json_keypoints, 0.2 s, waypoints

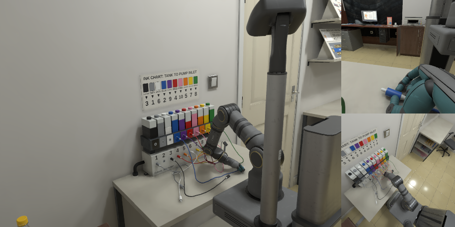R 345 -218 1, -11 -68 -73, -99 17 0, 2, tips 15 27 90, 15 47 92, 6 37 55. Base. Camera -465 825 696, 79 -56 -26, -59 -81 -5
{"arm": {"points": [359.2, -136.6, 88.2, 356.4, -219.7, 1.0, 334.4, -216.0, 0.9], "thumb": [14.8, 27.2, 90.0], "index": [15.3, 47.5, 91.7], "middle": [5.6, 36.8, 55.3]}, "base": [0.0, 0.0, 0.000]}

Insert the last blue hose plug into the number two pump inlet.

{"arm": {"points": [358.2, -136.0, 95.0, 355.0, -219.0, 7.8, 335.3, -215.8, 7.8], "thumb": [15.7, 33.4, 87.4], "index": [16.1, 41.6, 88.9], "middle": [5.5, 36.7, 54.4]}}
